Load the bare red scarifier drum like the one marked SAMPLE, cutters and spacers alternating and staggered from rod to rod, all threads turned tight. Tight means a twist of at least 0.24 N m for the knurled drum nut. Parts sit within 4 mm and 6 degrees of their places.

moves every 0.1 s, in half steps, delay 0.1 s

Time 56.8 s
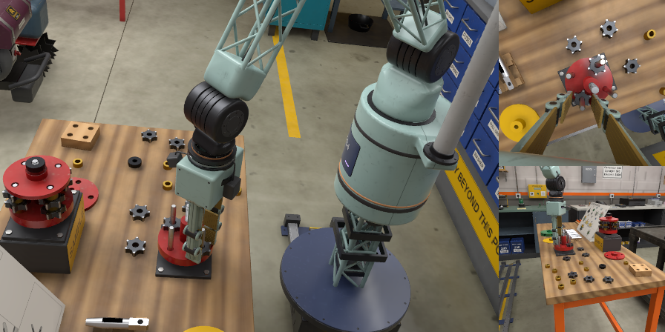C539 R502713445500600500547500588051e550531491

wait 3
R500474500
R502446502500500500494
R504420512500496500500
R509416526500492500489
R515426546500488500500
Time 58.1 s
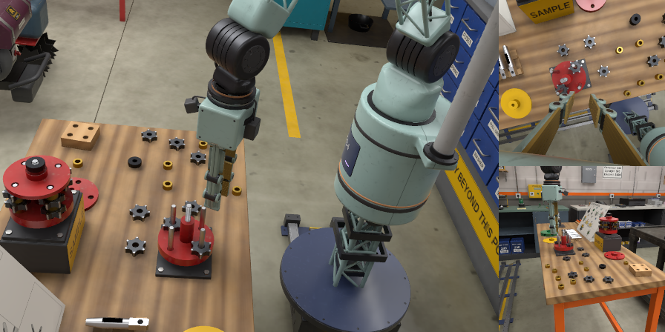C539 R508691465499600499533502594040e562512511

R532542601504482498500
R532548597504484498500
R530556593504484500500
R530560589504484500500
R526562579504484500500
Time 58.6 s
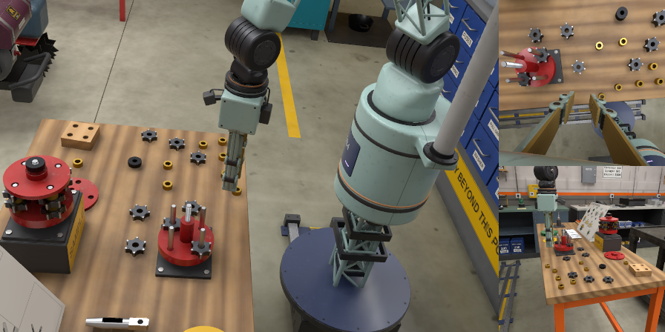C539 R517703492500600499517501599040e557511520

R519558566504486498500
R515548542504490498500
R508534522502492500500
R504518508
hold
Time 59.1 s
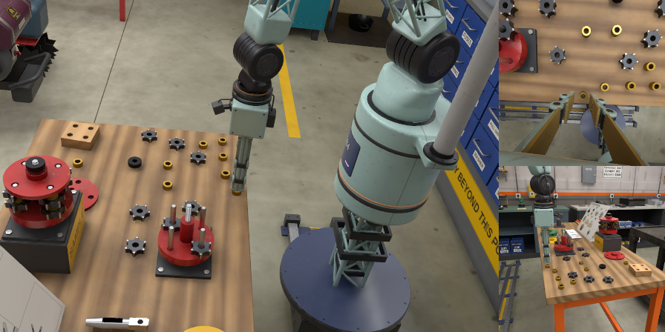C539 R522717507500600499505501600040e546517521

hold
R500516500
R498532500
R498536500
R500526500
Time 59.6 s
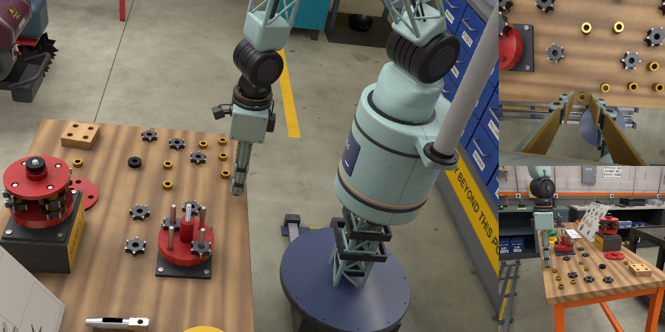C539 R521721507500600500505500600040e543521519

hold
R500504500
hold
R500500500500500500460
hold
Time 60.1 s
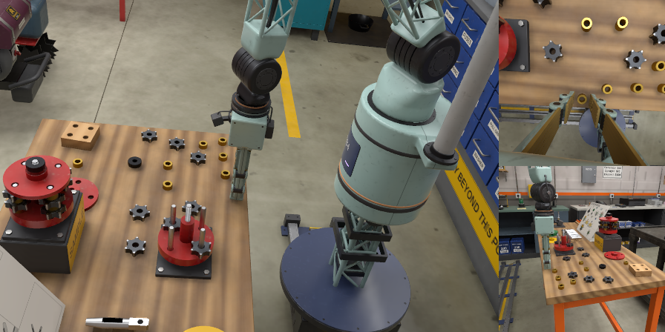C539 R521724507500600500505500600040e540523518

hold
hold
hold
hold
hold
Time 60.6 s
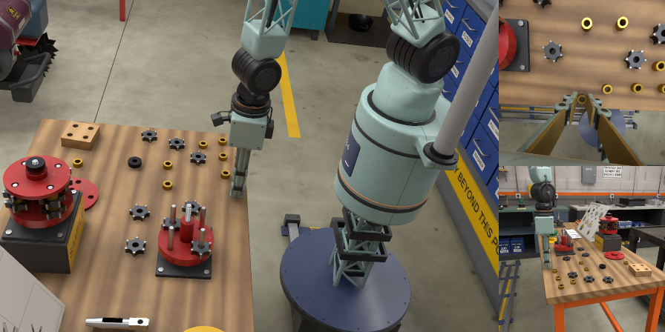C539 R522724507500600500505500600023e540523518

hold
R498484494500494500500
R494464484500486500500
R485446466500478500500
R475438449500472500500
R471436435502470498500
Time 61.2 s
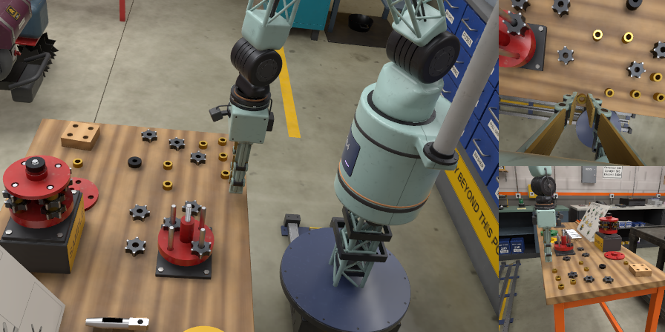C539 R519716502500600500492500600023e546518519

R469438431500470500500
R466444427498470500500
R466446425498468500500
R464450423498468500500
R464454423498468500500
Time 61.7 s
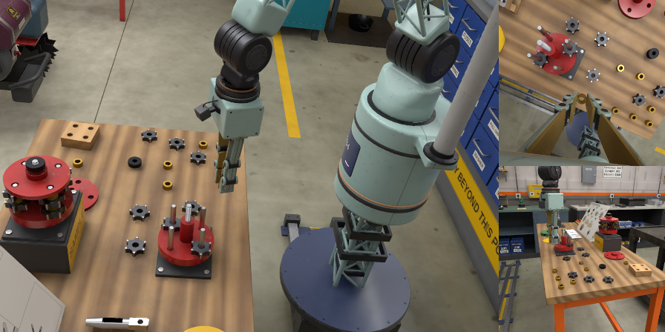C539 R510699483500600501464499593023e557512516

R464458423496468500500
R466468427496468500500
R473486441498470500500
R479500454498474500500
R487512472496482502500
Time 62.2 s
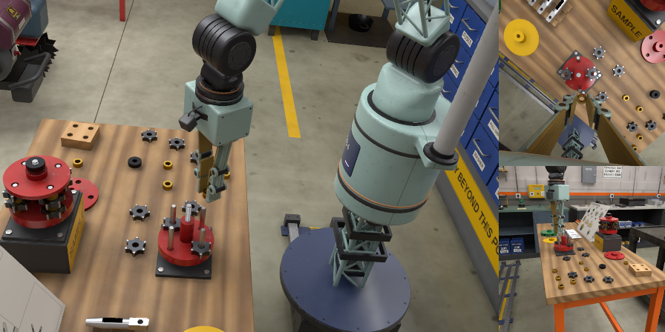C539 R502691464501600502439499579023e559514511

R496514488496490502500
R500510496498496502500
R500504500
hold
hold
R500514500
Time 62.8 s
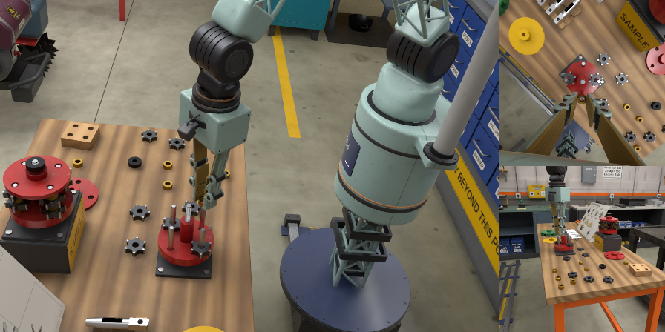C539 R501693462500600500433500574023e557516508

R500530500
R498540498
R500538500
R500540500
R500542500
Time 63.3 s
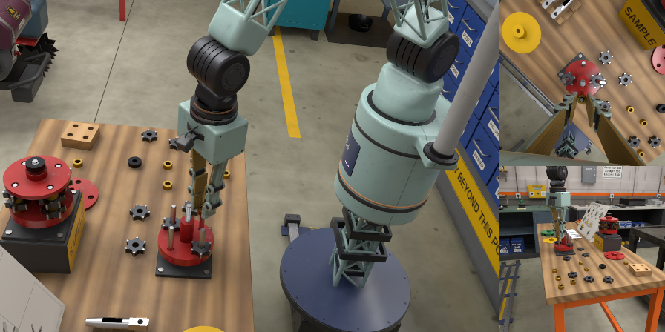C539 R501701462500600501433500574023e553520505

R500540500
R500538500
R500532500
R502524500
R500514500
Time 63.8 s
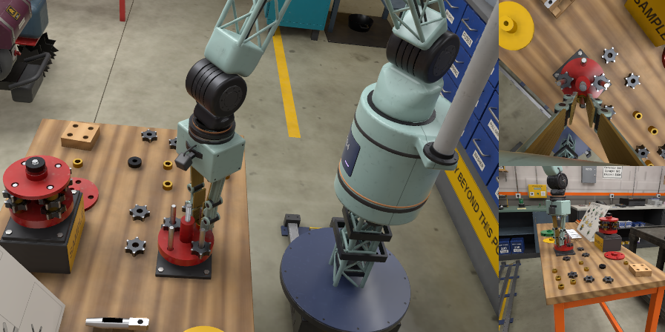C539 R501711462500600501433500574023e548526500

R500504500
hold
hold
R500502500500500500510
R500502500500500500509
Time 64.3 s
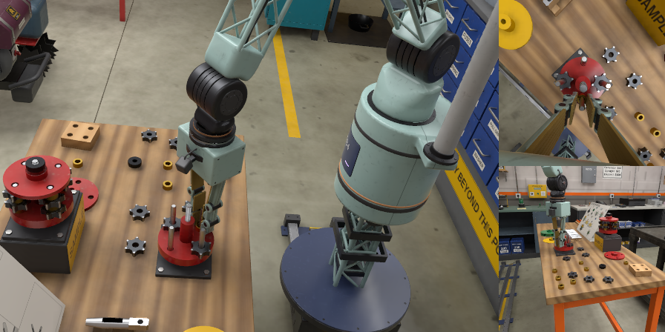C539 R501713462500600500433500574023e548527500

hold
hold
hold
hold
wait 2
R500478500
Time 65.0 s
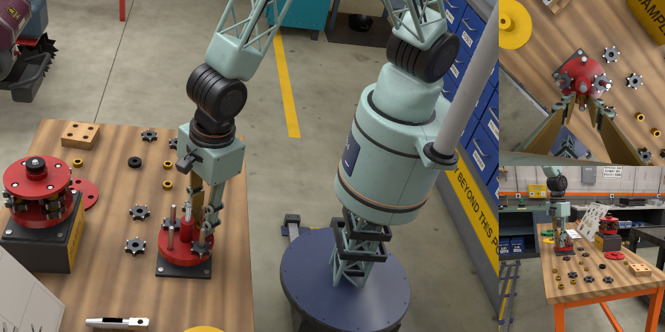C539 R501713462500600500433500574033e547527500

R500454500
R500432504
R500428510
R499432528
R497444548
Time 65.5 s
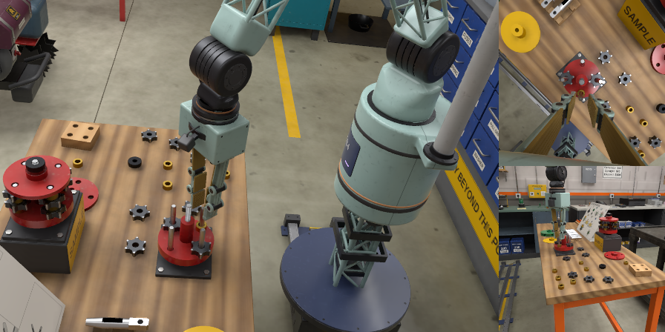C539 R501698463499600500433500574033e554519506

R496462574
R496476594
R494492602
R494504604502500498503
R494512604
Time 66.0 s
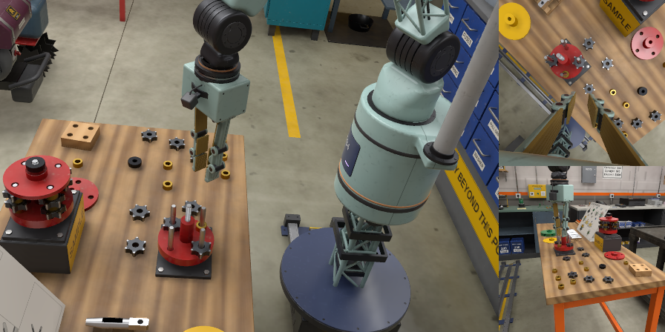C539 R500691486499600499433501574033e558510521

R496516604504500500504
R496522602504500500500
R496526602
R494530602
R494534600
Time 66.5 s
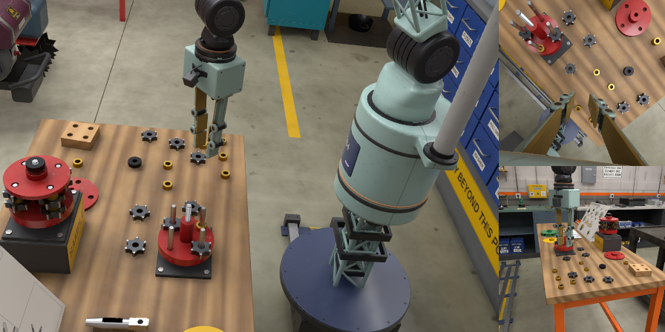C539 R499696514500600498433501574037e553509536

R494536598
R496540598
R496544596
R496548592
R496550580
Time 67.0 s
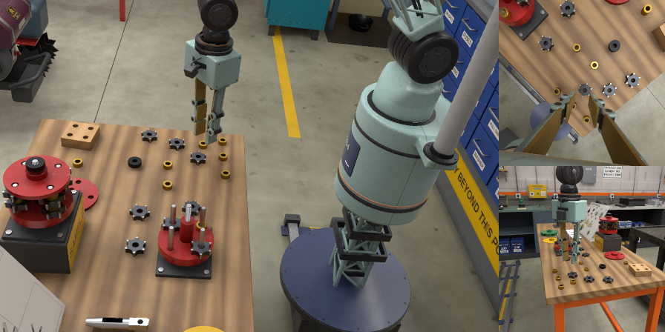C539 R497707540500600498433502574037e542512549

R497548564
R499540540
R498530522
R498516508
hold
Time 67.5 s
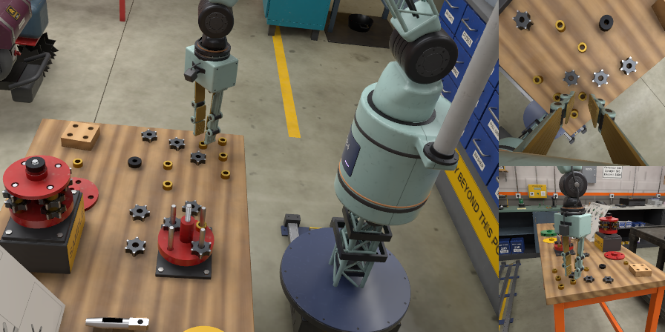C539 R497717552500600499433501574037e531519557

hold
R500516500
R500532500
R500534500
R502526502
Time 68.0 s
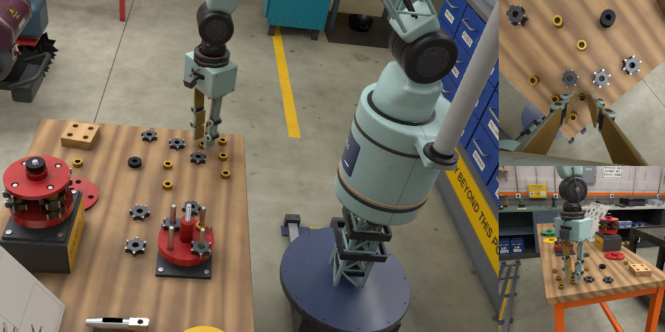C539 R497722552500600500433500574037e528522556

R500514500
hold
hold
R500500502500500500463
hold
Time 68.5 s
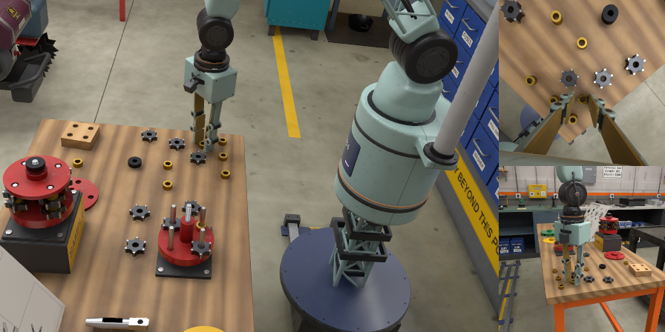C539 R497724552500600500433500574037e525525556

hold
hold
hold
hold
hold
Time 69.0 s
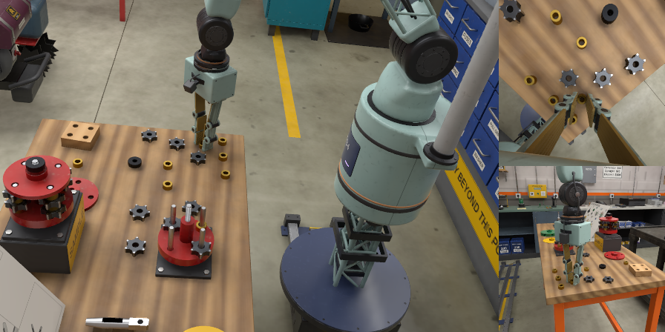C539 R497724552500600500433500574023e525525556

hold
R500480488
R497458470
R495440444
R490438422
R488440408
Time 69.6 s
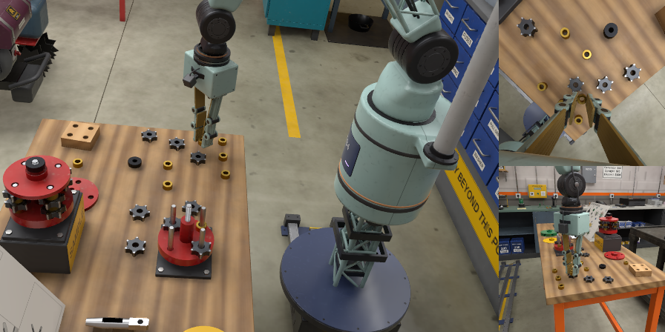C539 R496715544499600501433499574023e532520552

R490442404
R490448402
R490450400
R490452398
R490454398
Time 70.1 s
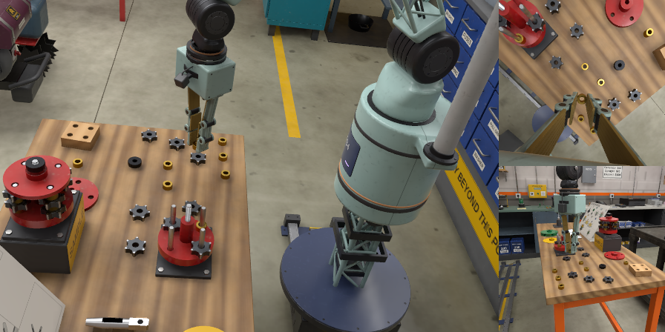C539 R493700518500600502433498574023e546512538

R488458396
R488460394
R488462394
R488464394
R488470392
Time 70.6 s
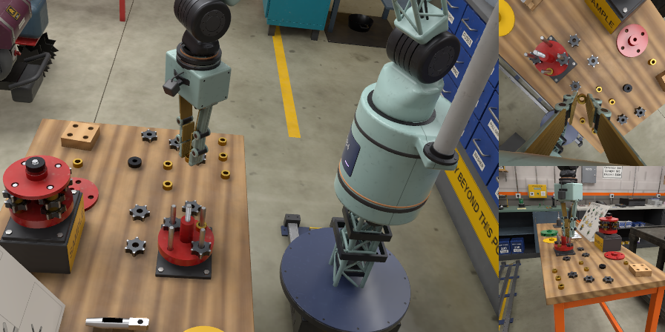C539 R490688490500600502433498574023e553511526

R488474390
R488480390
R488488390
R488500392
R490514400
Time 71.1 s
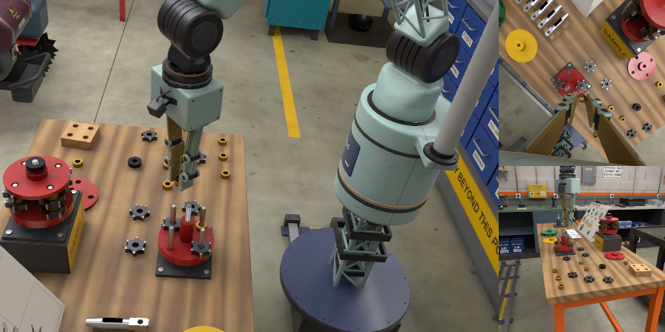C539 R487682461501600502433499574023e555515512

R490534420
R493546446
R495544470
R498536488
R500520498
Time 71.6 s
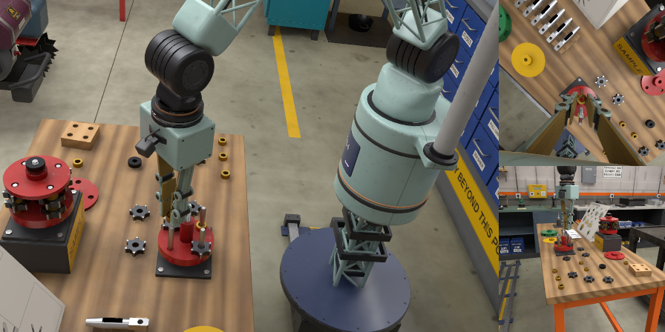C539 R485691445501600501433499574023e550525500

hold
hold
hold
R498516500
R498530500
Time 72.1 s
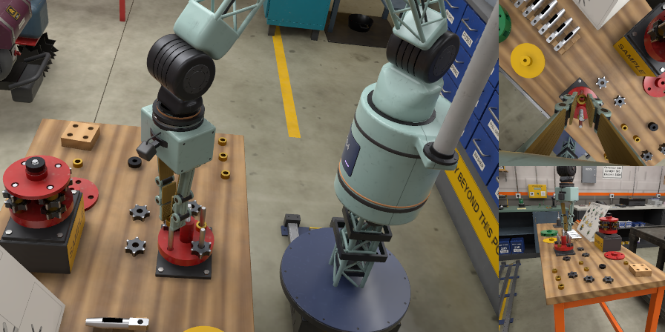C539 R485693445500600500433500574023e549526499

R498540500
R500540502
R500540500
R500542500
R500540500
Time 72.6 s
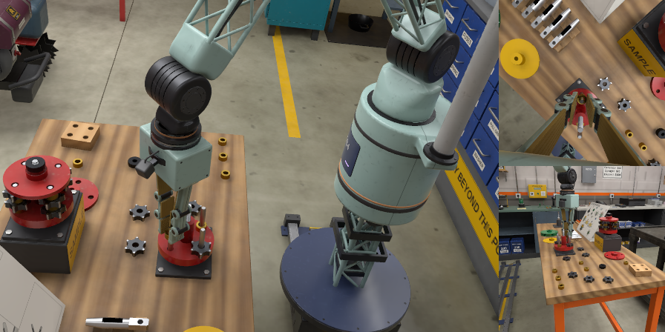C539 R485704445501600501433500574023e545531496

R500538500
R500534500
R500524500
R500512500
hold
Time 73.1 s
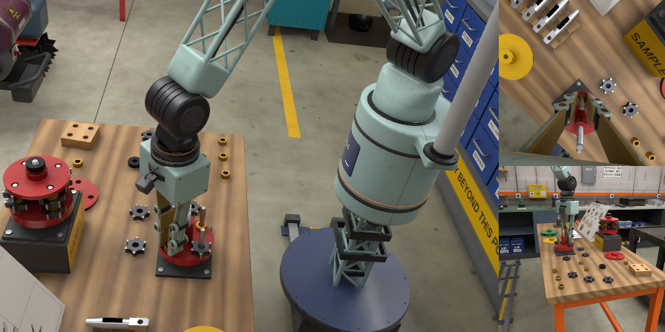C539 R485713445500600500433500574023e541536493

hold
hold
R500502500500500500510
R500502500500500500509
hold
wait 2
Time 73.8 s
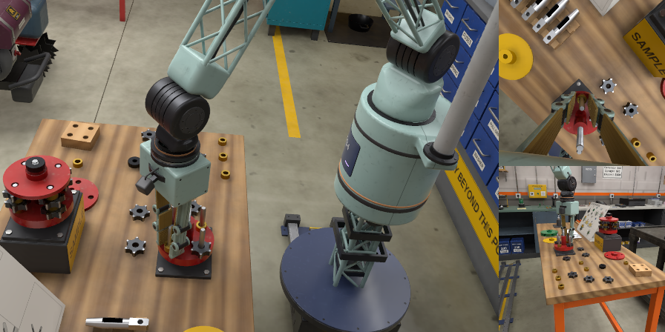C539 R485713445500600500433500574032e541536493

hold
R500476500
R500448500
R494420504500502500500
R484410504500506500506
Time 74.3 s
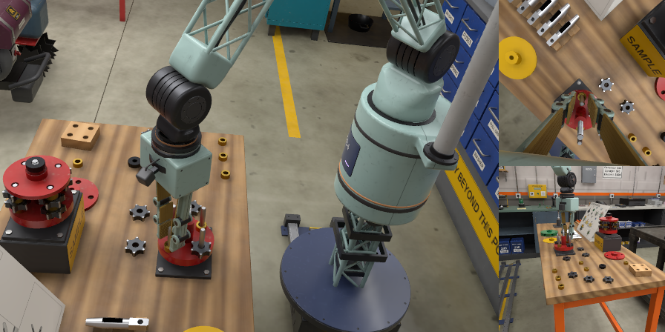C539 R485706445500600500433500574032e543533494

R472422511500510500500
R460446515500512498521
R446490519502514498500
R440526521502514498511
R444564519500514500500
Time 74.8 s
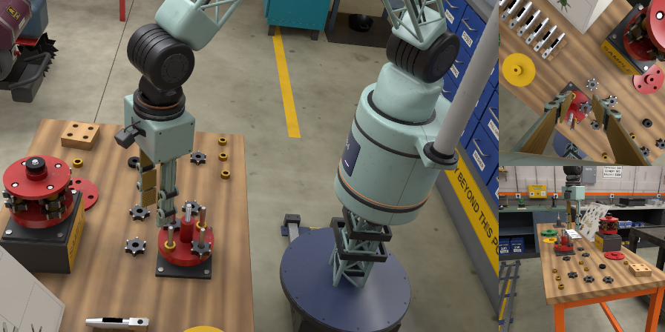C539 R475692449500600500441500581056e545527502

R452586519500514502500
R466592513500510502500
R482584506500506502500
R492562502
R498540502500502504500
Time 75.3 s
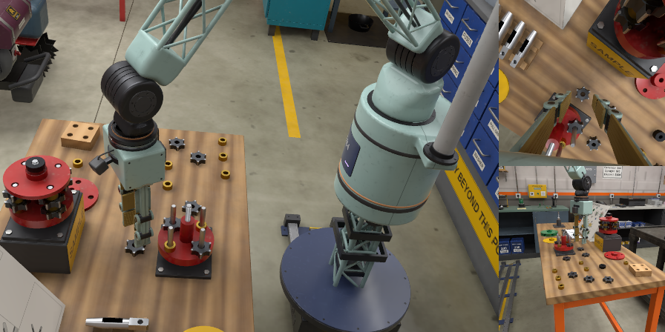C539 R466714452502600500449501586056e531542499

R500520502
hold
hold
hold
R500516500
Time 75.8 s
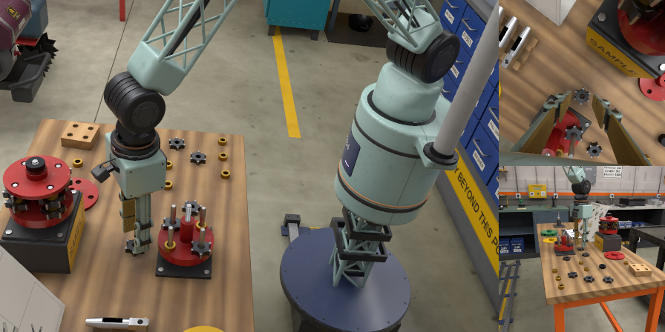C539 R466717452500600500449500586056e529544497

R500530500
R500534500
R500524500
R498512500
hold
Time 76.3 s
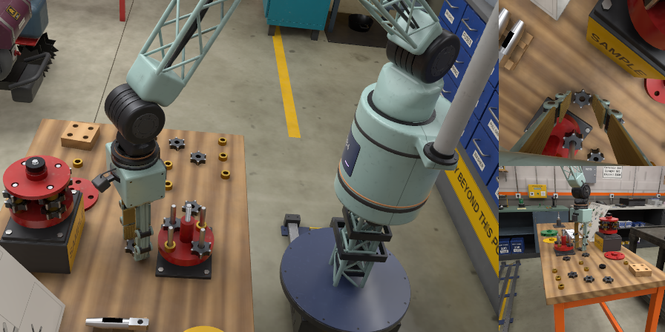C539 R466724452500600500449500586056e527548496

R500500500
R502500500500500500460
R500500500500500500460
R500500500500500500460
R500500500500500500460
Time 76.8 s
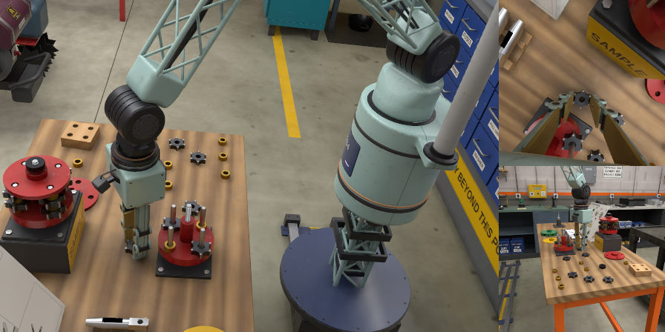C539 R465724452500600500449500586042e527548495

R500500500500500500490
R500500500500500500490
R500500500500500500490
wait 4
R500480500
R502456498
R506428498
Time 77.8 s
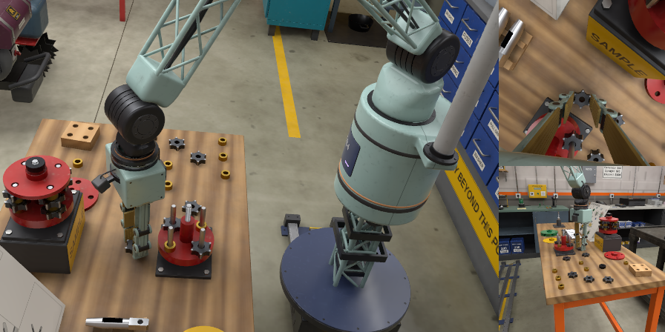C539 R465723452500600500449500586042e527548496

R508412496
R518406494
R526408489500498498500
R540422483
R552438479502498498500
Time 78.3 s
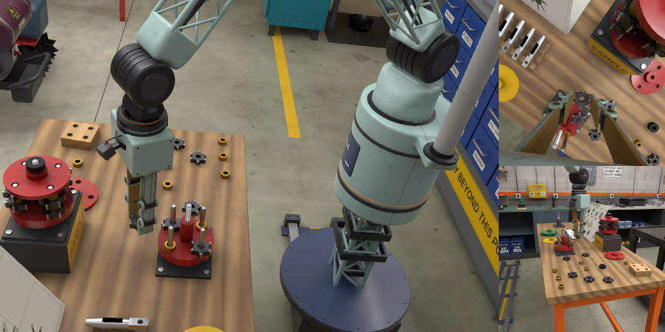C539 R469701451499600500449500586042e538533501

R560466477502498498500
R558488477502498498500
R546502481500496498500
R530506489
R514506496
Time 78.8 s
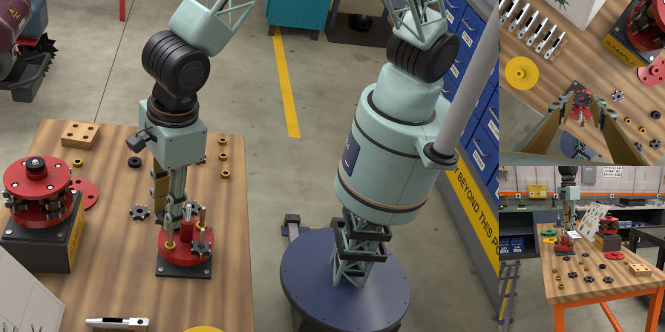C539 R483692445499600500447499585042e549526500

hold
hold
hold
R500514500
R500532500
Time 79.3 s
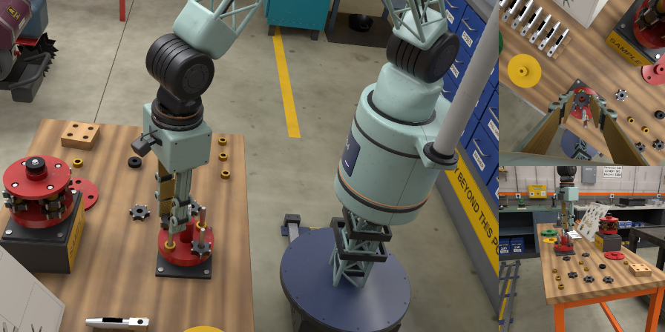C539 R485693445500600500447500585042e549526499

R498542500
R500540500
R500540500
R500542500
R500534500
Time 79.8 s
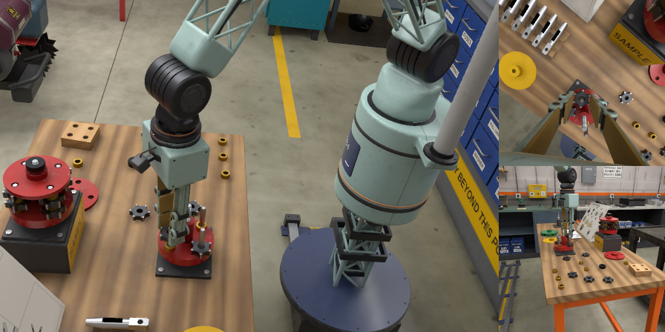C539 R485703445500600500447500585042e545531496

R500524500
R500514500
hold
hold
R500508500500500500510
R500508500500500500509
